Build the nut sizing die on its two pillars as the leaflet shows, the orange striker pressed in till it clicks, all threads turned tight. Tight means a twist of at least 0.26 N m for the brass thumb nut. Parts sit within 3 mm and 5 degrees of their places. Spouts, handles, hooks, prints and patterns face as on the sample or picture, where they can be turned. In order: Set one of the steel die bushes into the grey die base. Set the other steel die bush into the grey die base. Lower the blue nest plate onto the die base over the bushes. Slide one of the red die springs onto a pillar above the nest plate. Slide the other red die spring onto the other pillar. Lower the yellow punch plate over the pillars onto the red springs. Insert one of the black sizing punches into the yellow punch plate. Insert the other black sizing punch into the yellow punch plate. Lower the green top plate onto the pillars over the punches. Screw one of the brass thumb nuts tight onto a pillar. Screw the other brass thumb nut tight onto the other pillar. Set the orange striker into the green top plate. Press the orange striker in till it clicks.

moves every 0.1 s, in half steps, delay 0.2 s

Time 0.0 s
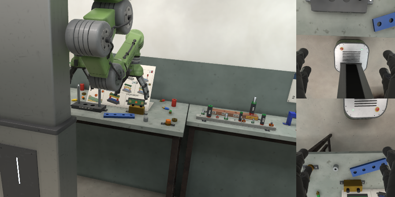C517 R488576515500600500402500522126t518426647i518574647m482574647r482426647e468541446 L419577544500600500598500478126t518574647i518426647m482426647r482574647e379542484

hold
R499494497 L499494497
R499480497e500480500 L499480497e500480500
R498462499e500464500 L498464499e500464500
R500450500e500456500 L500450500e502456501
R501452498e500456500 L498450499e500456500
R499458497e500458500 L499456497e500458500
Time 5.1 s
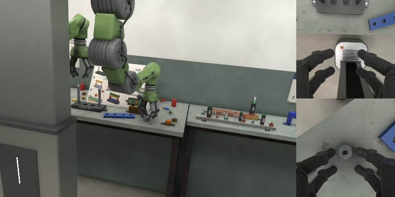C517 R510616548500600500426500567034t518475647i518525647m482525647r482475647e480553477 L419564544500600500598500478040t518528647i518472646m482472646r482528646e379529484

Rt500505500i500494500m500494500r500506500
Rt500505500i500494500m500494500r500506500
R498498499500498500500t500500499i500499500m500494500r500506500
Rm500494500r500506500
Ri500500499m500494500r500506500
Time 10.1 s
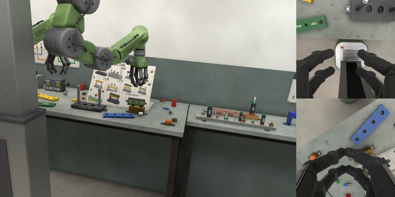C517 R493572549502600500425502567000t518493646i518504647m482505647r482494647e455533487 L385564558502600499598498479040t518528647i518472646m482472646r482528646e350529496

Rr500515492
Ri500486493
Rt500508495i500487493m500486492
R483502511499494497500t500507495i500488493m500488492r500513492
R496524512500480500500t500498498i500499497m500499496r500502496
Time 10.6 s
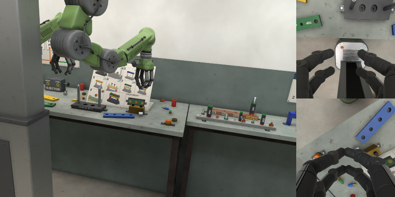C517 R500573546499600500426499567000t518493646i518504646m482505647r482494647e457533486 L392564555500600500598501478040t518528647i518472646m482472646r482528646e351529495

R504550514500464500500t500485501i500516501m500515500r500485500
R506578523500450500500t500479501i500525501m500523501r500476501
R500598534500442500500i500523502
R495608540501440498500t500491500i500514501m500513501r500487501
R490602540501442498500t500498500i500505500m500504500 L496500500
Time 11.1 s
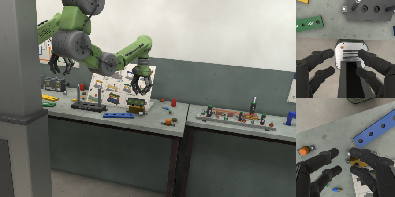C517 R498585551500600499410500543026t518477646i518519647m482520646r482480646e457538488 L391564556500600500598500478040t518528647i518472646m482472646r482528646e351529496

R492580532501448498500i500501500
R494552520503458499500t500501500i500499500r500501500
R499524506m500499500
R501504498503494499500t500501500
R499498497
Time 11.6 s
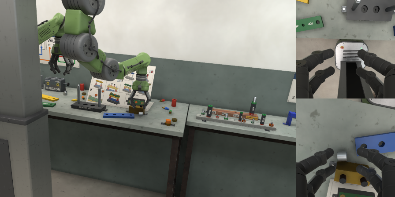C517 R497606559500600499400500500039t518472646i518528647m482528646r482472647e458544493 L390564556500600500598500478040t518528647i518472646m482472646r482528646e351529496

Rt500501500m500499500r500501500
R501502498501498498500t500503500i500497500m500497500r500503500
R506512497500494500500t500504499i500492498m500493498r500507498
R511524492500490500500t500500501i500499500m500500501r500501500
R513534493500490500500t500503500i500494499m500495499r500506499
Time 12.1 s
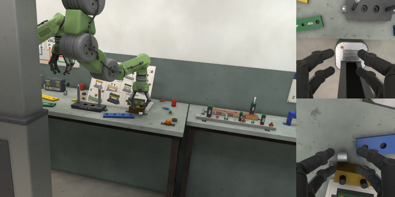C517 R497607559501600500400501498035t518475646i518526647m482526646r482474647e458545493 L390564556500600500598500478040t518528647i518472646m482472646r482528646e351529496

R508538493500492500500t500500501i500502501m500502501r500498501
R503532495
R499522497
R498518499m500501500r500499500
R500514500
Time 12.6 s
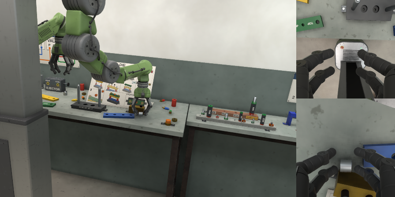C517 R500616558500600499400500492031t518476647i518523647m482524646r482476646e459546493 L391564556500600500598500478040t518528647i518472646m482472646r482528646e351529495

hold
hold
hold
Rm500490501r500510501
Rm500486498r500514498
Rm500486497r500514497
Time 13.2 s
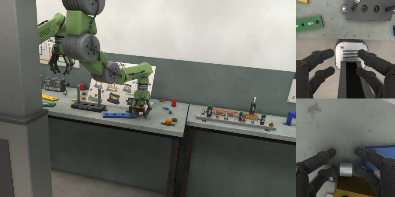C517 R500618558501600500400500492032t518476647i518524647m482524646r482476646e459547493 L391564556500600500598500478040t518528647i518472646m482472646r482528646e351529495

Rm500484495r500516495
Rm500482493r500518493
Rm500482493r500518493
hold
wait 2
R499480497
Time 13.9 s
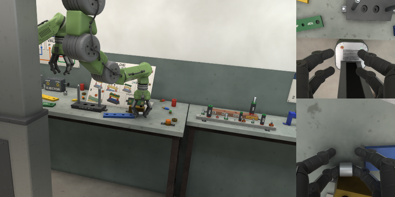C517 R500618558501600500400501492032t518476647i518524647m482516646r482485646e459547493 L391564556500600500598500478040t518528647i518472646m482472646r482528646e351529495

R503464495500496500500
R513464489500474500500
R523476478500448500500
R540486467500426500500
R551494459498416499500
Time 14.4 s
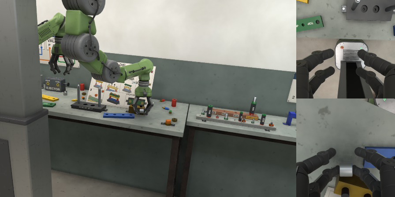C517 R502613557501600500402500480032t518476647i518524647m482516646r482485646e459546492 L390564556500600500598500478040t518528647i518472646m482472646r482528646e351529495

R549504463498420499500
R539514469500432500500e514490496
R525524479500458500500
R511532488501482498500
R502524496
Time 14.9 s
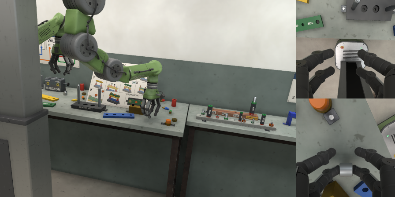C517 R513614548500600500435500424032t518476647i518524647m482516646r482485646e463544490 L391564556500600500598500478040t518528647i518472646m482472646r482528646e351529495

hold
hold
hold
hold
hold
Rm500511500r500489500
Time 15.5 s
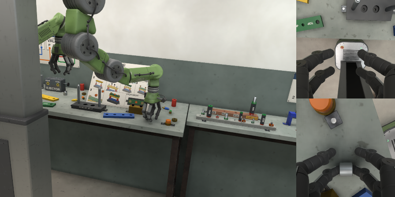C517 R514618548501600500437501422032t518476647i518524647m482516646r482485646e463544490 L391564556500600500598500478040t518528647i518472646m482472646r482528646e351529495

Rm500509499r500491499
Rm500508498r500492498
Rm500509499r500490499
Rm500504501r500495501
Rm500502502r500498502
hold
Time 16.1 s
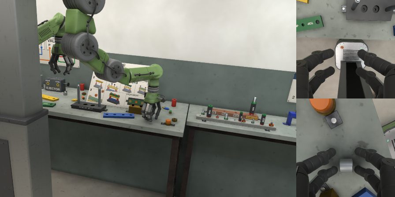C517 R514618548501600500437501422032t518476647i518524647m482525645r482476645e463544490 L391564556500600500598500478040t518528647i518472646m482472646r482528646e351529495

hold
Rm500499500
hold
hold
hold
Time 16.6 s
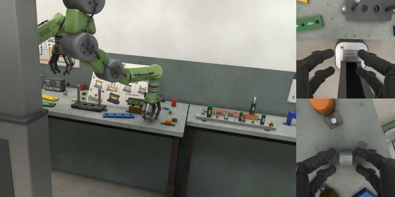C517 R514618548501600500437501422032t518476647i518524647m482527647r482474647e463544490 L391564556500600500598500478040t518528647i518472646m482472646r482528646e351529495

hold
hold
R499482497t500499500i500501500m500499500r500501500 L496500516500492500500
R499466497500498500500 L491504538500482500500
R498464499498490499500 L481510567500476500500
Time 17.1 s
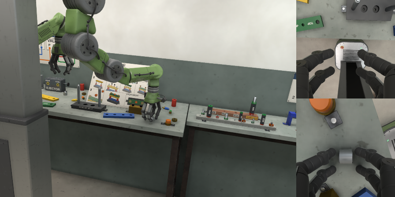C517 R514618548501600500437501422032t518476647i518524647m482527647r482474647e463544490 L391564556500600500598500478040t518528647i518472646m482472646r482528646e351529495

R498474499498480499500m500499500 L469514588500472500500
R501482503500464500500e502498501 L449516595501468498500e511502560
R505488503499448502500 L431516588501466498500e498498551
R506490501497434501500e508496506 L410518568503466499500e487502534
R506486501500428500500e504500505 L395518544502466501500e476502515
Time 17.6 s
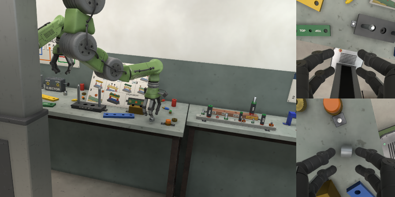C517 R514611548501600500449501414034t518475647i518525647m482526647r482475647e463543490 L385567574500600499600500500040t518528647i518472646m482472646r482528646e355530508

R506486501500422500500e504506502 L389518518502468501500e472504497
R507486504500420500500 L393514497502470501500
R507488504498418499500 L415510489502474501500
R509488505498420499500 L442506490500478500500
R507490504500424500500 L472504494500488500500
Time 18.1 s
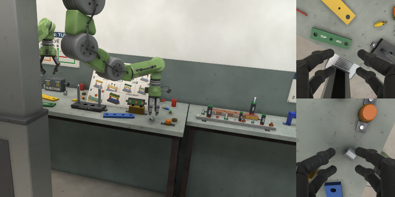C517 R516609549501600500512500401034t518475647i518525647m482525647r482475647e465542491 L359572584501600499596499529040t518528647i518472646m482472646r482528646e350531511

R505492503500432500500
R504494500500440500500
R503494499500452500500
R501494498500472500500
hold
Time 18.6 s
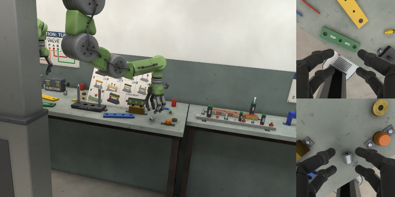C517 R518606550501600500569499428034t518475647i518525647m482525647r482475647e466540493 L352573583501600500592499538040t518528647i518472646m482472646r482528646e348532509

R498500499500498500500
hold
hold
R499498497
L497498496
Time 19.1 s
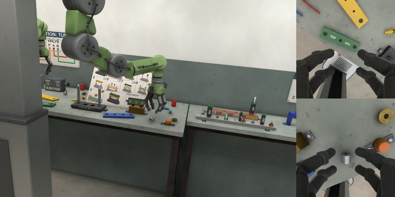C517 R518606550501600500578499438034t518475647i518525647m482525647r482475647e466539493 L352573583501600500593499538040t518528647i518472646m482472646r482528646e348532509

hold
hold
hold
R500518500
R500536500
R498546499
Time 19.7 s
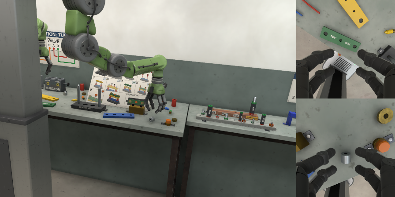C517 R518606550501600500578499437034t518475647i518525647m482525647r482475647e466539493 L351572583501600500593499538040t518528647i518472646m482472646r482528646e348531509

R500544500
R498538499500498500500
R499524497
R499510497
hold
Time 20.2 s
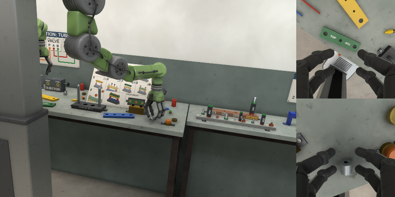C517 R519617550500600499578499438034t518475647i518525647m482525647r482475647e467542494 L352572583501600500593499538040t518528647i518472646m482472646r482528646e348531509

hold
Rm500491500r500509500
Rm500487499r500513499
Rm500487499r500513499
Rm500486497r500514497
Rm500484496r500516496
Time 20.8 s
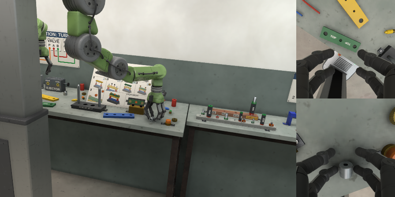C517 R519618550501600500579499438034t518475647i518525647m482520647r482480647e467542494 L351572583501600500593499538040t518528647i518472646m482472646r482528646e348531509

Rr500516495
Rm500485495
hold
hold
R498480499r500515495
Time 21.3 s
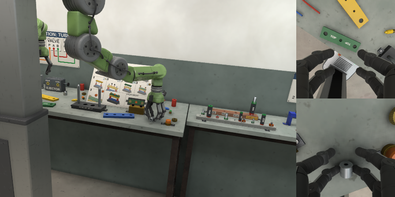C517 R519618550501600500579499438034t518475647i518525647m482519648r482482648e467542494 L351572583501600500593499538040t518528647i518472646m482472646r482528646e348531509

R498462499501502498500
R498464499507504490500
R496478495510508481500
R494486494515512472500
R495486497520514467500
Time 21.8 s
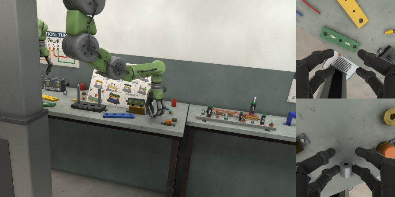C517 R519613550505600502577498436034t518475647i518525647m482518648r482482648e466542492 L352572583501600499593499538040t518528647i518472646m482472646r482528646e348531509

R495490497523516465500
R495492497527516462500
R495494497530516460500
R495494497532516461500
R497494496534516461500
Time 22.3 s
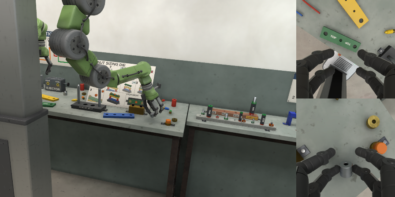C517 R519610550536591519566489425034t518475647i518525647m482518648r482482648e452548478 L351572583501600499593499538040t518528647i518472646m482472646r482528646e348531509

R497496496534516461500
R497498496533514463500
R496498498532510465500
R498498499529508470500
R502500501527506476500
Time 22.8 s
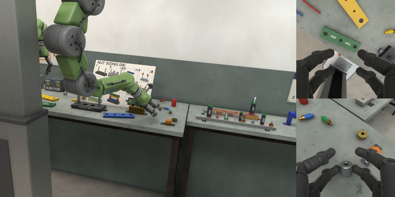C517 R519608550567565535551493414034t518475647i518525647m482518648r482482648e441554463 L351572583501600500593499538040t518528647i518472646m482472646r482528646e348531509

R505506503520504483500
R510512503512504490500
R508516502
R503520499
R499518497
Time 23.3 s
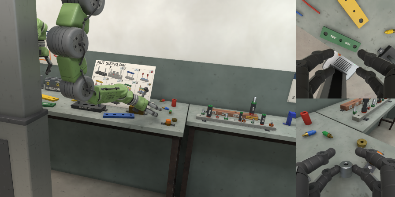C517 R521609551578547541547500412034t518475647i518525647m482518648r482482648e439557459 L351572583501600500593499538040t518528647i518472646m482472646r482528646e348531509

R496518495
R491514495
R489510494
R492504494
hold
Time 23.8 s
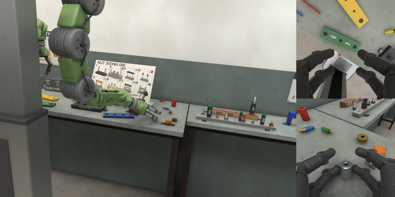C517 R520614551578547541546500411034t518475647i518525647m482518648r482482648e440558460 L351572583501600500593499538040t518528647i518472646m482472646r482528646e348531509

hold
hold
Rm500512500r500488500
Rm500511500r500489500 L499498497
Rm500511499r500490499
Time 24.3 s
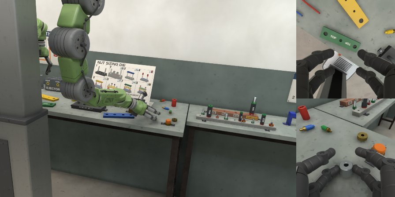C517 R519614551578547541547500411034t518475647i518525647m482518648r482482648e440558459 L351573583501600499593499538040t518528647i518472646m482472646r482528646e348531509

Rm500508499r500492499
Rm500502499r500498499
Rm500499500r500500499
Rr500502500
Rm500498500
Rr500501500
hold
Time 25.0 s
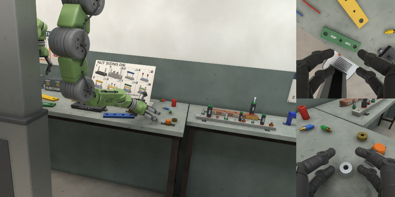C517 R519614550578547541546500411034t518475647i518525647m482529647r482472647e440558459 L351572583501600500593499538040t518528647i518472646m482472646r482528646e348531509

hold
R488484493m500497500r500503500
R480470487
R481472488496500507500r500502500
R490480493491500518500
R497484496487500525500
R498488499484500530500
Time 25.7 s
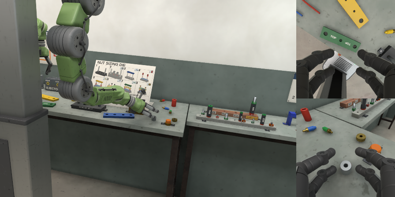C517 R516610549577549540547500411034t518475647i518525647m482526647r482475647e438557456 L351572583501600500593499538040t518528647i518472646m482472646r482528646e348531509

R498488499482500534500
R498488499480500537500
R499488497479500539500
R501486498478500541500
R503488499478500542500
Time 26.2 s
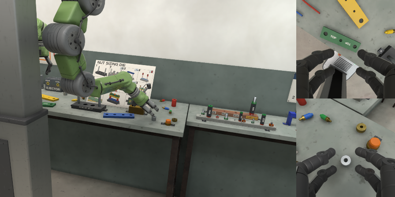C517 R515608548561573531546500411034t518475647i518525647m482525647r482475647e440553461 L351572583501600499593499538040t518528647i518472646m482472646r482528646e348531509

R503490499478500542500
R503490499478500541500
R504490502479500539500
R504492502481500535500
R503494499481500531500
